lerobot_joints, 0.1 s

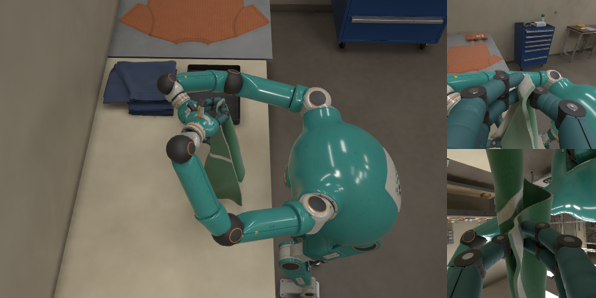R joints 123 35 -44 59 -32 103 29, 439 58 348, -71 58 -39, -63 -77 1, 1, tips 0 -11 147, 12 7 148, -12 7 148. L joints 136 64 -32 66 151 -93 64, 407 100 574, -28 -92 -28, -96 29 1, 0, tips 0 8 146, 12 -5 147, -12 -5 148. Torso joints 339. Base. Camera 264 1017 1651, 8 -58 -81, -99 -14 0
{"right_j1.pos": 123.3, "right_j2.pos": 35.2, "right_j3.pos": -43.8, "right_j4.pos": 58.9, "right_j5.pos": -31.6, "right_j6.pos": 103.1, "right_j7.pos": 29.2, "right_grip.pos": 1, "right_thumb_x.pos": 0.0, "right_thumb_y.pos": -11.4, "right_thumb_z.pos": 147.1, "right_index_x.pos": 11.5, "right_index_y.pos": 6.6, "right_index_z.pos": 148.4, "right_middle_x.pos": -11.5, "right_middle_y.pos": 7.1, "right_middle_z.pos": 147.7, "left_j1.pos": 135.8, "left_j2.pos": 63.8, "left_j3.pos": -32.0, "left_j4.pos": 66.3, "left_j5.pos": 150.6, "left_j6.pos": -92.5, "left_j7.pos": 63.8, "left_grip.pos": 0, "left_thumb_x.pos": 0.0, "left_thumb_y.pos": 7.9, "left_thumb_z.pos": 146.4, "left_index_x.pos": 11.5, "left_index_y.pos": -4.6, "left_index_z.pos": 146.7, "left_middle_x.pos": -11.5, "left_middle_y.pos": -5.4, "left_middle_z.pos": 147.9, "t1.pos": 339.3, "forward.pos": 0.0, "left.pos": 0.0, "turn_left.pos": 0.0}

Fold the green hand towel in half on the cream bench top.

{"right_j1.pos": 123.5, "right_j2.pos": 38.3, "right_j3.pos": -43.9, "right_j4.pos": 62.4, "right_j5.pos": -32.8, "right_j6.pos": 100.7, "right_j7.pos": 31.3, "right_grip.pos": 0, "right_thumb_x.pos": 0.0, "right_thumb_y.pos": 7.0, "right_thumb_z.pos": 138.5, "right_index_x.pos": 11.5, "right_index_y.pos": -8.6, "right_index_z.pos": 141.3, "right_middle_x.pos": -11.5, "right_middle_y.pos": -5.2, "right_middle_z.pos": 141.8, "left_j1.pos": 135.1, "left_j2.pos": 64.3, "left_j3.pos": -30.1, "left_j4.pos": 66.9, "left_j5.pos": 148.9, "left_j6.pos": -92.5, "left_j7.pos": 65.3, "left_grip.pos": 0, "left_thumb_x.pos": 0.0, "left_thumb_y.pos": -8.2, "left_thumb_z.pos": 139.4, "left_index_x.pos": 11.5, "left_index_y.pos": 5.6, "left_index_z.pos": 142.4, "left_middle_x.pos": -11.5, "left_middle_y.pos": 7.8, "left_middle_z.pos": 142.0, "t1.pos": 339.4, "forward.pos": -0.2, "left.pos": 0.0, "turn_left.pos": 0.0}
